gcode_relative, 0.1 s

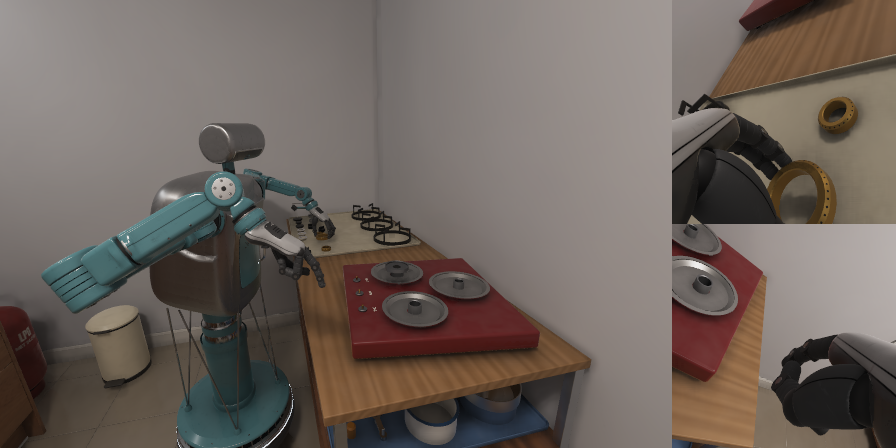R 403 -440 232, 0 0 -100, 99 -17 0, 0, tips 32 78 95, 29 110 121, 5 40 64. L 354 423 44, 0 0 -100, -91 41 0, 62, tips 15 -8 125, 21 -85 125, 4 -85 125. Base. Camera 556 -1002 529, -9 95 -29, 100 8 -5

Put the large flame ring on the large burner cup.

T2 G91 G1 X9.2 Y-15.0 Z13.8 A0.0 B0.0 C0.0 S47.3
